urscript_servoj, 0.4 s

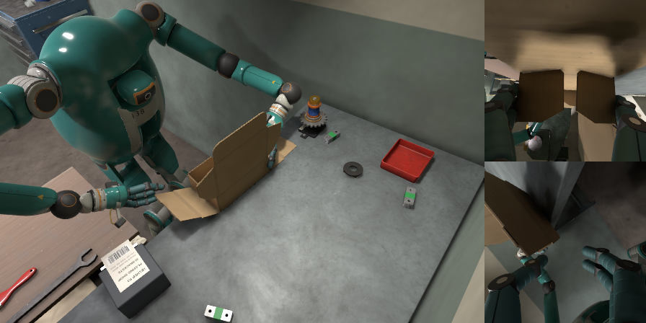R joints 10 100 -40 129 3 16 -92, 336 -238 902, 41 77 -50, -64 -15 -76, 52, tips 0 -35 145, 12 33 146, -12 34 147. L joints 60 25 -26 56 -79 88 7, 525 23 889, -24 -83 -50, 96 -28 0, 126, tips 0 81 143, 12 -72 146, -12 -74 146. Torso joints 473. Base. Camera 896 -593 1614, -38 57 -72, 88 46 -10
servoj([0.1826, 1.7526, -0.6901, 2.2526, 0.0515, 0.2767, -1.6134]) # right
rq_move(151) # right
set_thumb([0.000, -0.035, 0.145]) # right
set_index([0.012, 0.033, 0.146]) # right
set_middle([-0.012, 0.034, 0.147]) # right
servoj([1.0559, 0.4426, -0.4553, 0.9765, -1.3786, 1.5276, 0.1151]) # left
rq_move(0) # left
set_thumb([0.000, 0.081, 0.143]) # left
set_index([0.012, -0.072, 0.146]) # left
set_middle([-0.012, -0.074, 0.146]) # left
set_torso([0.473])
set_base([0.000, 0.000, 0.0000])

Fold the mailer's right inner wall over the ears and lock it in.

servoj([0.0438, 1.6777, -0.6244, 2.1987, 0.1350, 0.2929, -1.7224]) # right
rq_move(150) # right
set_index([0.012, 0.034, 0.146]) # right
servoj([1.0600, 0.4403, -0.4583, 0.9673, -1.3796, 1.5318, 0.1186]) # left
rq_move(8) # left
set_thumb([0.000, 0.063, 0.150]) # left
set_index([0.012, -0.055, 0.150]) # left
set_middle([-0.012, -0.067, 0.149]) # left
set_base([0.000, 0.000, -0.0001])
